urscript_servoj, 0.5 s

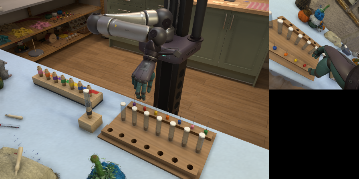R joints 31 88 96 122 -121 89 81, 461 204 114, 0 0 -100, 99 16 0, 43, tips 15 17 124, 24 76 126, 6 76 126, -10 40 66, -21 39 59. Torso joints 766. Base. Camera 1062 639 666, -63 -52 -58, -64 77 1
servoj([0.5378, 1.5276, 1.6837, 2.1319, -2.1145, 1.5472, 1.4224])
rq_move(140)
set_thumb([0.015, 0.017, 0.124])
set_index([0.024, 0.076, 0.126])
set_middle([0.006, 0.076, 0.126])
set_ring([-0.010, 0.040, 0.066])
set_little([-0.021, 0.039, 0.059])
set_torso([0.766])
set_base([0.000, 0.000, 0.0000])

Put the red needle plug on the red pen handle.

servoj([0.5398, 1.6182, 1.5124, 2.1393, -2.2861, 1.4712, 1.4813])
rq_move(190)
set_thumb([0.015, 0.026, 0.124])
set_index([0.024, 0.065, 0.126])
set_middle([0.006, 0.064, 0.126])
